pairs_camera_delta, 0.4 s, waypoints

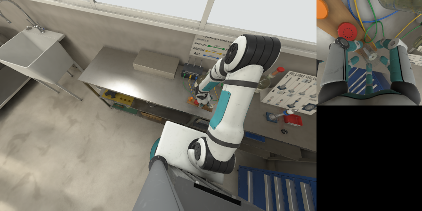R 408 -35 922, 49 24 84, 82 21 -54, 61, tips 0 -38 146, 36 -12 146, 23 31 147, -22 31 146, -36 -12 147. Base. Camera 908, 0 -40 -92

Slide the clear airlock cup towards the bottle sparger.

position x=+1 y=-13 z=-27 grip=+5 thumb thumb_x=+0 thumb_y=-2 thumb_z=+0 index index_x=+2 index_y=-1 index_z=+0 middle middle_x=+1 middle_y=+2 middle_z=+0 ring ring_x=-2 ring_y=+2 ring_z=+0 little little_x=-3 little_y=-1 little_z=+0 | base forward=+0 left=+0 turn_left=+0.0
